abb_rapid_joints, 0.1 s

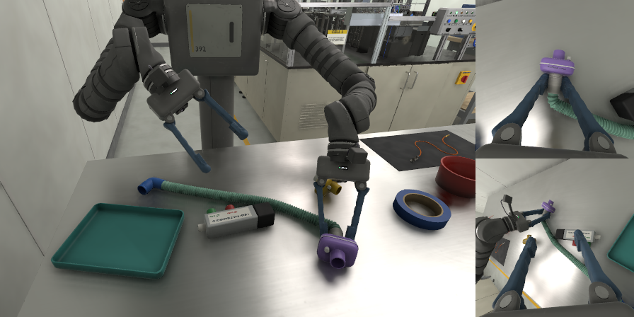R joints 51 21 -37 100 -148 92 2, 627 5 1036, 40 65 -65, 47 -75 -46, 85. L joints 52 37 -52 85 -156 73 -5, 733 229 884, 62 -16 -77, -36 -93 -9, 27. Camera 1079 -8 1306, -84 8 -54, 8 100 2
T_ROB_R: MoveAbsJ [51.2,20.5,-36.5,100.4,-147.7,92.4,2.3], vmax, fine, tool0;
T_ROB_R: g_MoveTo 85.0;
T_ROB_L: MoveAbsJ [52.3,36.8,-52.3,85.0,-156.2,73.0,-4.7], vmax, fine, tool0;
T_ROB_L: g_MoveTo 26.6;

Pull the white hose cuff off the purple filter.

T_ROB_R: MoveAbsJ [51.9,18.5,-38.5,98.1,-149.4,90.2,8.0], vmax, fine, tool0;
T_ROB_R: g_MoveTo 81.0;
T_ROB_L: MoveAbsJ [52.9,37.2,-50.7,83.6,-150.2,72.9,-8.3], vmax, fine, tool0;
T_ROB_L: g_MoveTo 0.0;
